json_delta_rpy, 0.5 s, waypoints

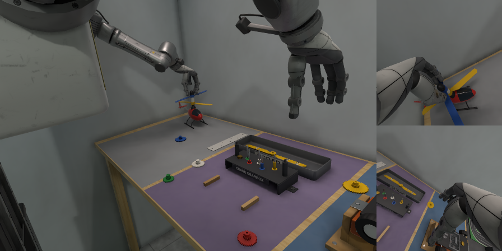R 483 -214 273, 0 0 -100, 100 0 0, 104, tips 9 -10 133, 25 112 135, 7 113 135, -11 113 131. L 680 515 173, -1 0 -100, -99 -16 1, 31, tips 15 -27 134, 26 -74 135, 7 -75 135, -11 -44 71. Base. Camera 37 -474 424, 49 80 -34, 83 -55 -12

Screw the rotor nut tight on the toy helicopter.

{"right": {"position": {"x": 0.2, "y": -0.5, "z": -0.1}, "rotation": {"roll": 0.1, "pitch": 0.0, "yaw": 0.0}}, "left": {"position": {"x": 1.5, "y": -0.7, "z": 0.9}, "rotation": {"roll": 0.2, "pitch": -0.3, "yaw": 23.1}, "grip": 0.19, "thumb": {"thumb_x": 1.0, "thumb_y": -6.0, "thumb_z": 0.0}, "index": {"index_x": 0.0, "index_y": 4.0, "index_z": 0.5}, "middle": {"middle_x": 0.0, "middle_y": 6.3, "middle_z": 0.6}, "ring": {"ring_x": 0.0, "ring_y": 0.1, "ring_z": -0.2}}, "base": {"forward": 0.0, "left": 0.2, "turn_left": 0.0}}
